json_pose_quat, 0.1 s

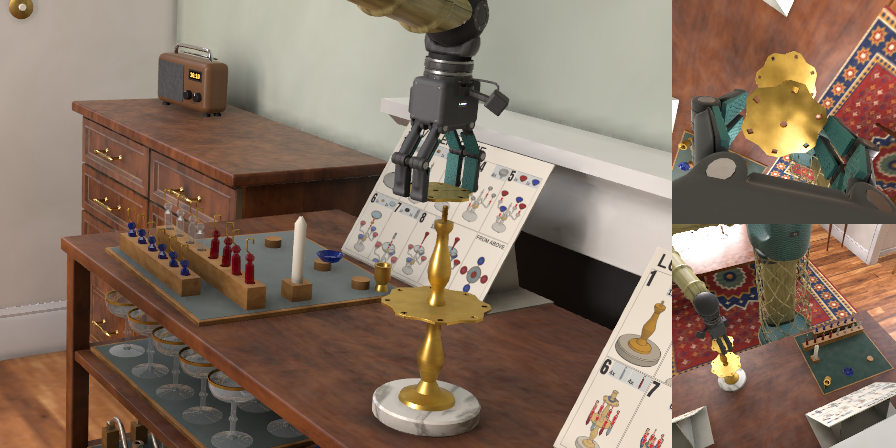R 738 -539 321, -1 1 -100, -96 -29 0, 95. Base. Camera -111 -1728 657, 49 83 -26, 87 -49 7
{"arm": {"position": [0.738, -0.539, 0.321], "rotation": [0.000, -0.803, 0.596, 0.004], "gripper": 0.095}, "base": [0.000, 0.000, 0.000]}

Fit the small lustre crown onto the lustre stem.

{"arm": {"position": [0.742, -0.554, 0.318], "rotation": [0.001, -0.807, 0.590, 0.000], "gripper": 0.085}}
